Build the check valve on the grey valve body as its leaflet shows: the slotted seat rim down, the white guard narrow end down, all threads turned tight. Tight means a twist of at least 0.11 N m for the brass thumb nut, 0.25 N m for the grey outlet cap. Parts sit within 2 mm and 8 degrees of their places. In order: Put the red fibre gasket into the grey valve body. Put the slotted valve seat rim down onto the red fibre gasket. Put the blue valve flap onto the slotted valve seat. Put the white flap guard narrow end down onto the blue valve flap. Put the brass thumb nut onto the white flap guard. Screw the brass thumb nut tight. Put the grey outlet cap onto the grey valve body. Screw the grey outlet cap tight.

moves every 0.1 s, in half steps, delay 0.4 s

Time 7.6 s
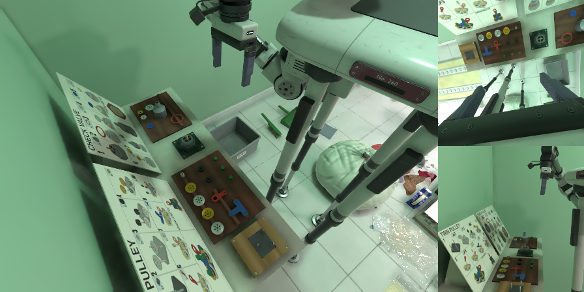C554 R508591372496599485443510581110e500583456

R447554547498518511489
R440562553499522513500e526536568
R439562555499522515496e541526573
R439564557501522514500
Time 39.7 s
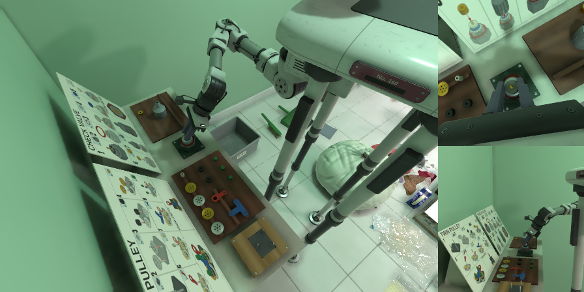C554 R468672387450585484469500595025e508621487

hold
R500500500500500500513
hold
hold
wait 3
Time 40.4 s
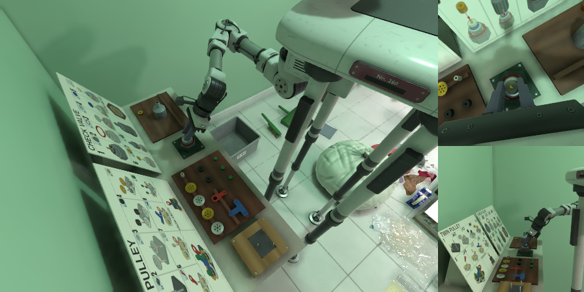C554 R468673387450585484469500595025e508622487

R497484503504490499500
R490470509508478498500
R468466524513460495500
R447470539517442494500
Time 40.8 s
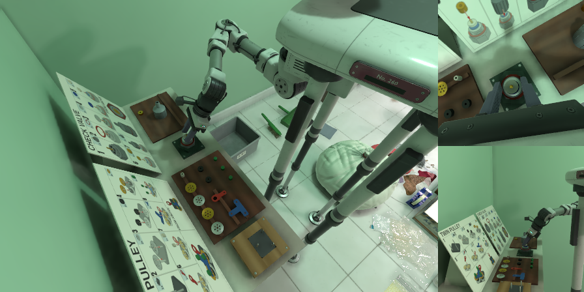C554 R468673387450585484469500595038e508622487

R433482550521432493500
R427494556521428495500
R423506559521428495500
R424510560521430495500
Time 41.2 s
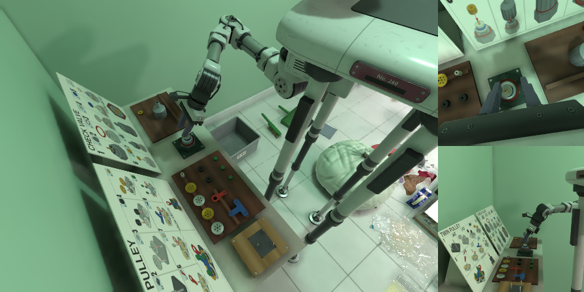C554 R461666392457588479445493583038e513618491

R425510560523430495500
R424510560521430495500
R424510562521430495500
R424512562521430495503
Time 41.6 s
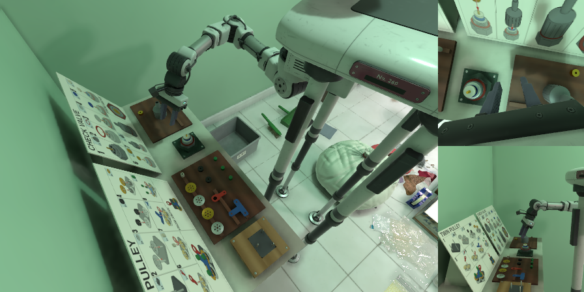C554 R447667403471593476414486549038e515620492

R424514562523430495500
R424518562524430497500
R427528558522430497500
R436538552522434497500
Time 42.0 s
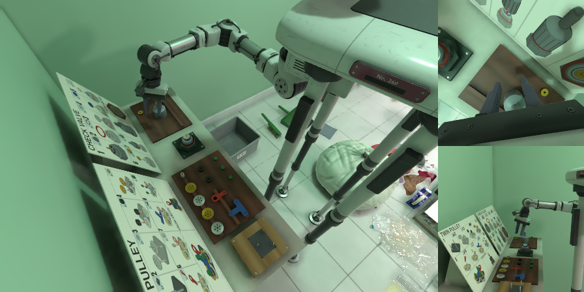C554 R431669416487597480401486498038e508621487

R459540534518450498500
R479536517512468499500
R493522506506484501500
hold
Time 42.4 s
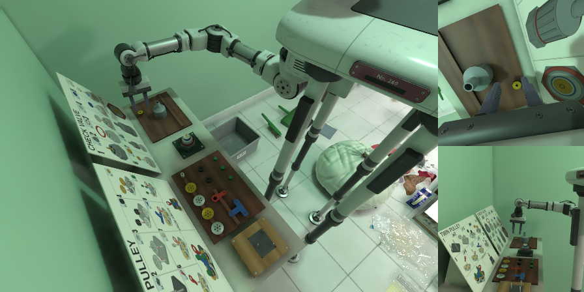C554 R414675430499600494417496444041e495622473

hold
R500500500
R500502500
R500516500
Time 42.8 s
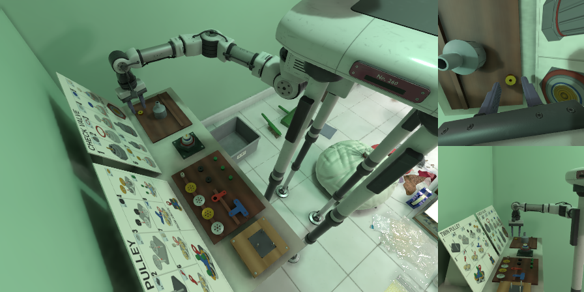C554 R411680432500600500427500432041e493624471

R500528502
R500530502
R500522500
R500512500
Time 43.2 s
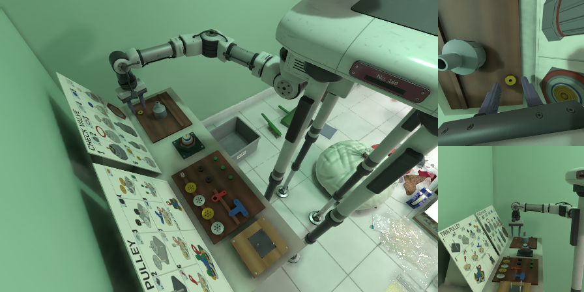C554 R411681432500600500427500432041e493624471

hold
hold
R500498500500500500460
hold
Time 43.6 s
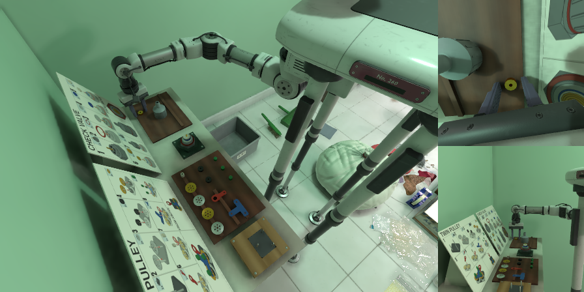C554 R411685432500600500427500432041e493626471

hold
hold
hold
hold
hold
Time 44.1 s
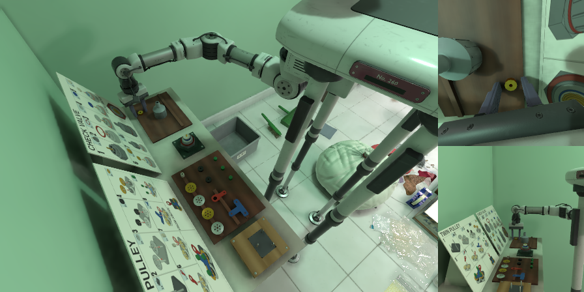C554 R411685433500600500427500432025e493626471

hold
R502482498500496500500
R505460495500490500500
R519436485500476500500
R537426473500462500500
R558432456500448500500
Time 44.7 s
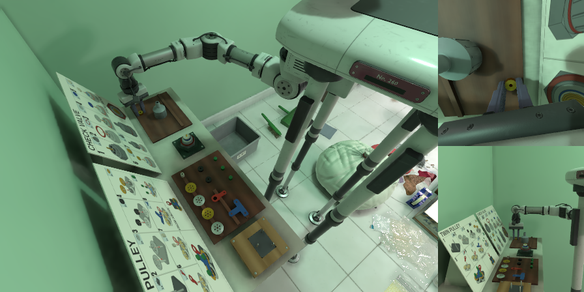C554 R411684432500600500427500431021e493626471

R573452444500440500500
R581472434500438500500
R585484433500436500500
R589492431500436498500e509508512
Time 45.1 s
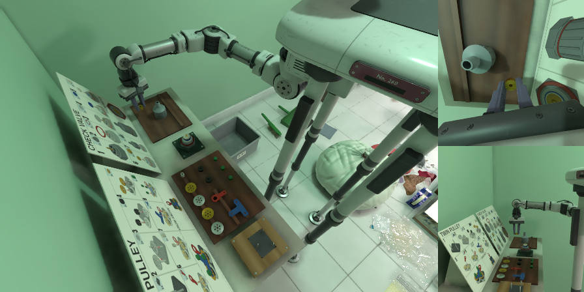C554 R416672428500600500443500418021e495620472

R589494433500436498500e503508505
R589496431500436498500
R587494431500436498500
R587496431500434498500
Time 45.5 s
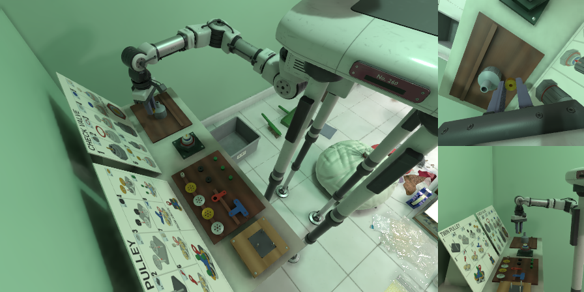C554 R434666415499600501486500401021e499617477

R587500431500434500500
R576508440498438500500
R561514451498446498500
R538518469500460498500
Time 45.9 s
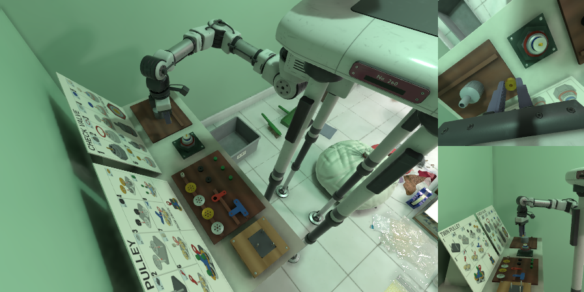C554 R455665398500600501538501407021e499617477

R517518486500476500500
R505512495500490500500
hold
hold
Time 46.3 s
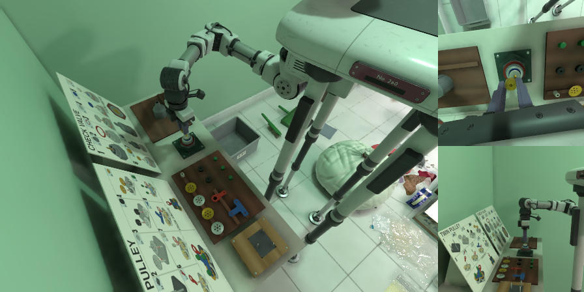C554 R468667388500600500571500429021e496620474

hold
R498502502
R497504503
R498506500
R500504500
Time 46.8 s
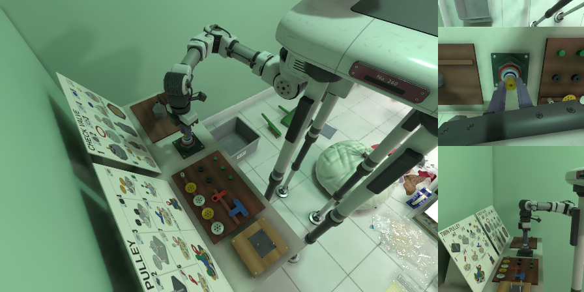C554 R469669388500600500574500432021e495621474

R500504500
R500506500
R500508500
R500508500
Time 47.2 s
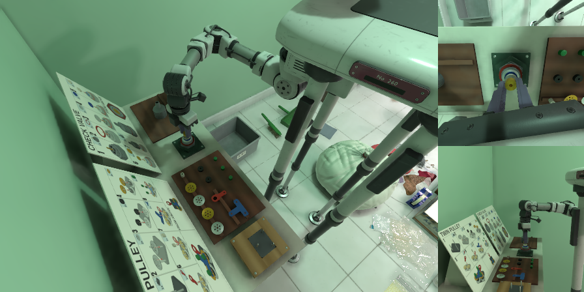C554 R468670388500600500574500432021e496621474

hold
hold
R500502500500546500500
R500502500500592500500
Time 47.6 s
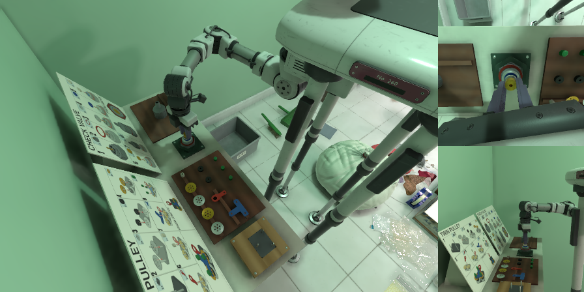C554 R468671388500600500574500432021e496622474

R500502500500610500500
R500502500500612498500
R500502500500612498500
R500502500500612500500e504482499
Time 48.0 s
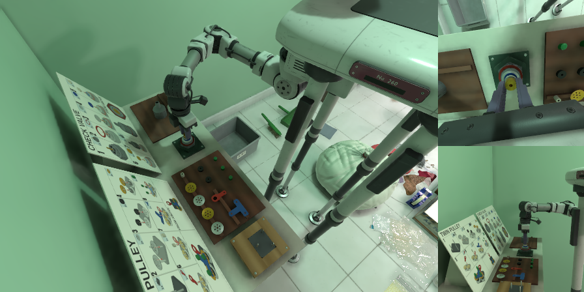C554 R468671388499600500548500412021e496620474

R500502500500612500500
R500502498500612500500
R500500498500612500500
R500500498500612500500
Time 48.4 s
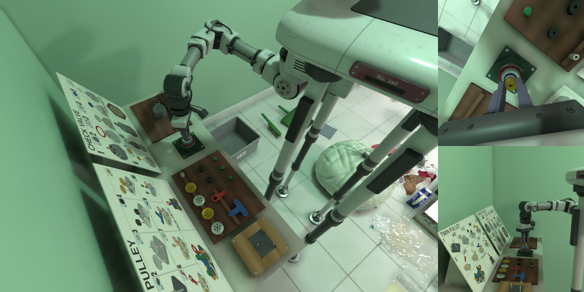C554 R468671388500600500469500405021e497615474

R500502498500612500500
R500502498500614500500
R500502498500614500500e505476497
R500502498500612500500
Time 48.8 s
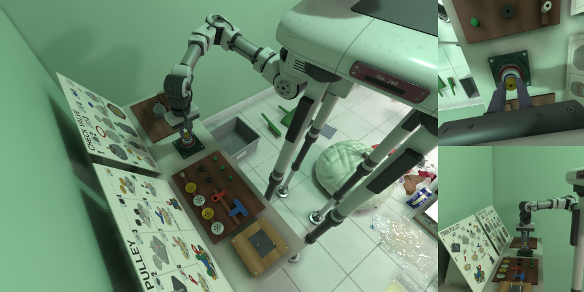C554 R468671388500600500414500449021e498611474

R500502498500612500500
R500500498500612500500e500500500
R500500498500612500500
R498502498498612500500e500502498
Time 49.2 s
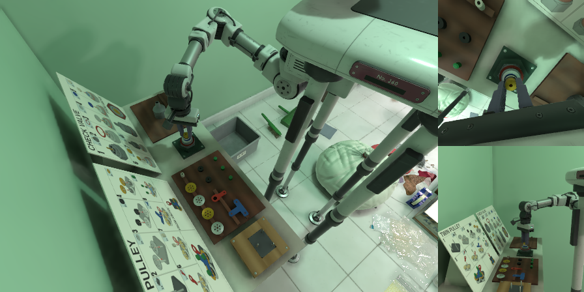C554 R469671388500600501408499538021e499604473

R500502498498612500500e499512504
R498500498500612500500
R498500498500612500500e502492498
R500500498500612500500e496510501
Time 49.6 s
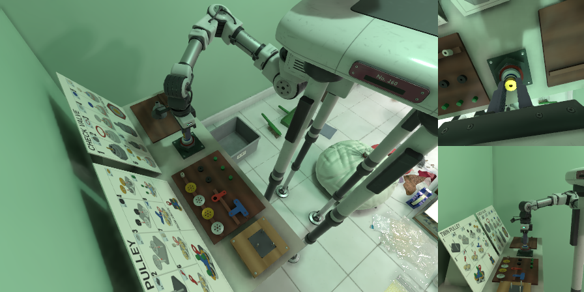C554 R469671388500600501456499590021e500602472

R500500498500612500500
R498500498500612500500e498506500
R498500498500612500500e498510502
R500500498500606500500
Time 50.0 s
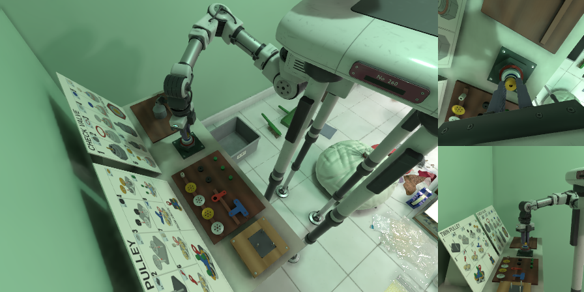C554 R469671388500600501536499593021e500602472

R500500498500568500500
hold
hold
R500500500498500500500
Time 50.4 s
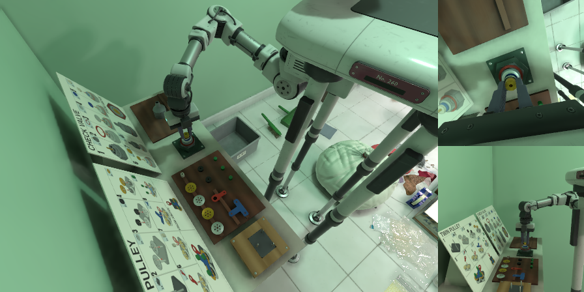C554 R468671388500600500596500529021e500602472

hold
R500500500498500500510
hold
hold
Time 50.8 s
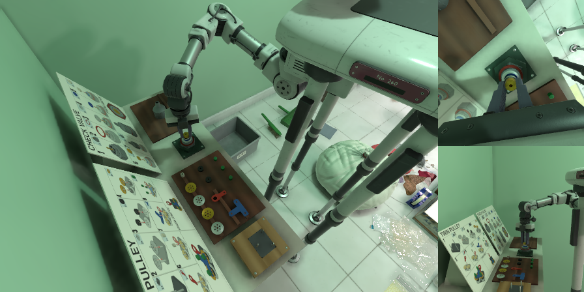C554 R468671388500600501598500519021e500601472

hold
hold
hold
R500500500500492500500
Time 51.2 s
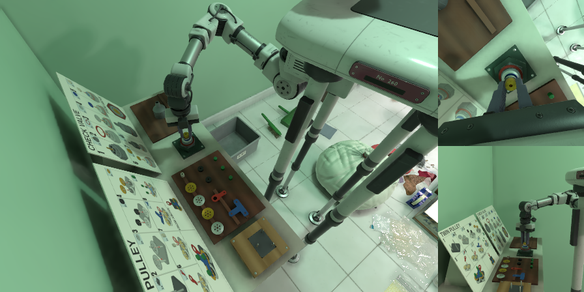C554 R469671388500600500598500519024e500601472

R500500500500456500500
R500500500500418500500
R500502500500398500500e489536505
R500500500500394500500
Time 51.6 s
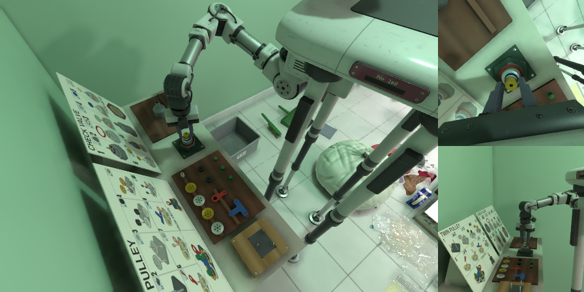C554 R468671388500600500598500519031e500601472

R500500500500392500500
R498500500498392502500
R500500500498394500500
R500500502500394500500
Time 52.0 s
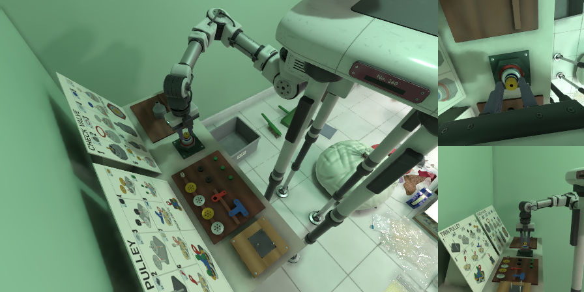C554 R469671388500600500571500571031e499606473

R500500500500392500500
R500500500498392502500
R500502500498394500500
R500502502500394500500
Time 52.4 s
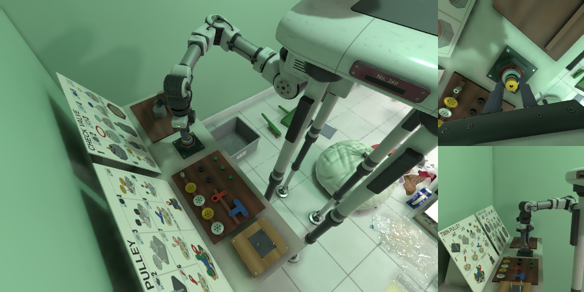C554 R469671388500600500490500600031e497613474

R500500500500394500500e493528497
R500500500498392500500
R500500500498392500500
R500500500500394502500
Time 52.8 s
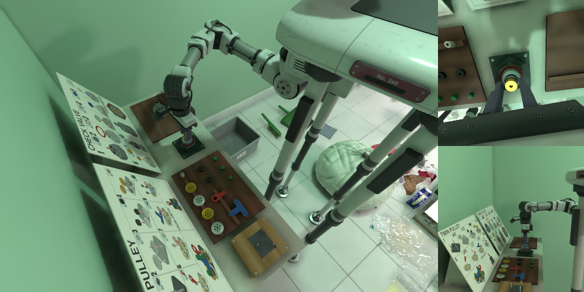C554 R468672388500600500423500563031e496617474

R500500500500394502500
R500500500500392500500
R500500500500392500500
R500500500500394500500
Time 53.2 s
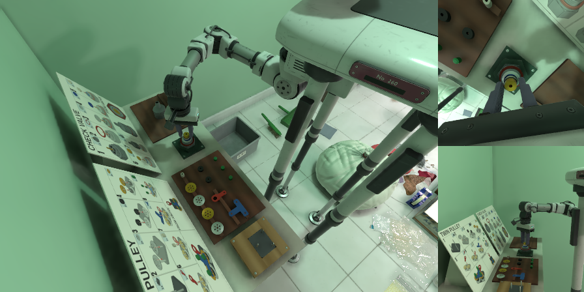C554 R468671388500600500400500490031e496622474

R500500500500394500500e500498500
R500500500500394500500e502484502
R500500500500394500500
R500500500500392500500
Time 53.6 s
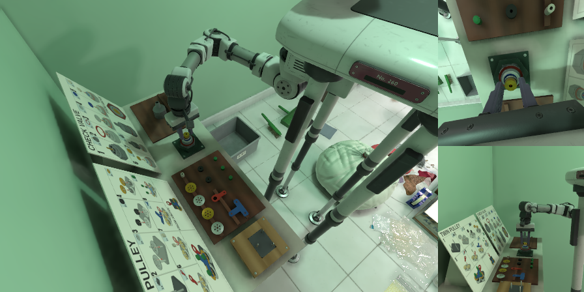C554 R469671388500600500437500423031e495625474

R498500500498392500500
R500500500498394500500
R500500500500394500500
R500500500500400500500
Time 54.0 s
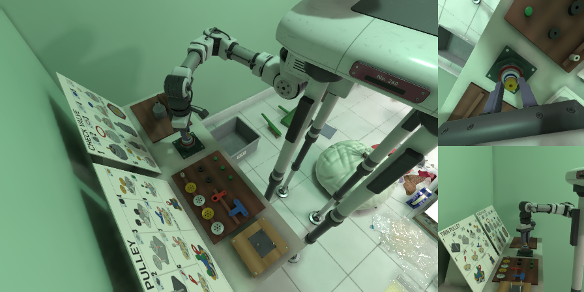C554 R468671388500600500510500401031e495625474

R500500500500436500500
R500500500500476500500
R500500500
R500500500500500500469
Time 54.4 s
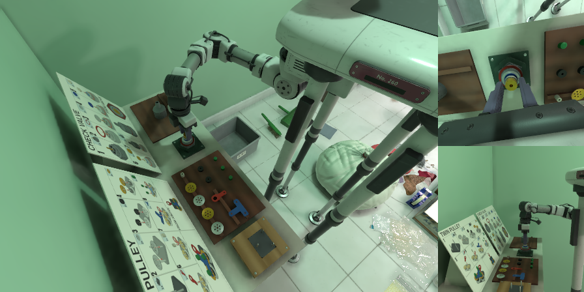C554 R468671388500600500576500435031e495628473

hold
hold
hold
hold
hold
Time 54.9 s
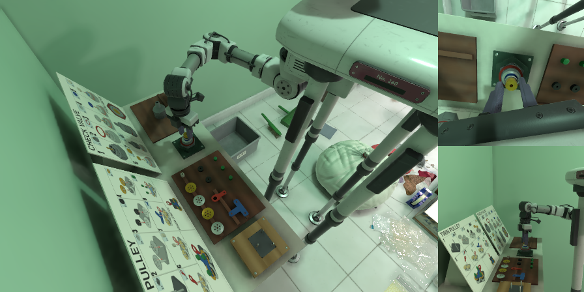C554 R468671388500600500583500444031e495628473

R500500500500508500500
R500500500500544500500
R500500500502584500500
R500500500502602500500
R500500500500606500500
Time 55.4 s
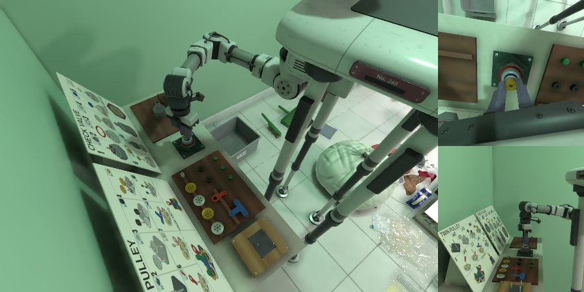C554 R468671388500600500583500444021e495628473

R500500500500608500500e503492503
R500500500500608500500
R500500500500606500500
R500500500500606500500
